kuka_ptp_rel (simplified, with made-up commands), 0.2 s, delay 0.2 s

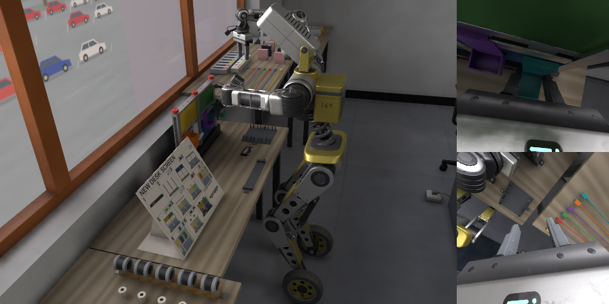R joints 148 49 -130 92 -56 98 160, 419 -301 423, 0 0 -100, 79 -62 0, 51. L joints 84 -13 -98 66 -126 79 -92, 518 -137 166, 55 3 -83, 4 -100 -1, 39. Torso joints 379. Base. Camera -246 1697 1055, 31 -81 -50, -94 -34 -4

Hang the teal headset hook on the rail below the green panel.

R: PTP_REL {A1 -0.04, A2 -0.02, A3 0.00, A4 -0.05, A5 0.00, A6 -0.01, A7 -0.03}
L: PTP_REL {A1 -0.02, A2 -0.03, A3 0.00, A4 -0.07, A5 0.01, A6 -0.02, A7 -0.04}
L: GRIP(34.3)
